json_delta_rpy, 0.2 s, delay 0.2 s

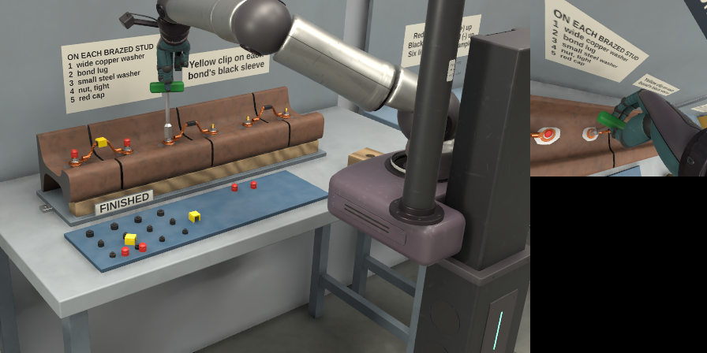R 685 189 1043, 0 -1 -100, 89 -45 0, 14, tips 14 32 124, 24 60 125, 5 62 125, -10 43 56, -22 42 51. Base. Camera -711 1003 1539, 71 -57 -41, -61 -79 4

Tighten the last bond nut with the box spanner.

{"arm": {"position": {"x": -0.4, "y": 1.0, "z": -0.9}, "rotation": {"roll": 0.4, "pitch": -0.1, "yaw": 19.7}, "grip": 0.00}}
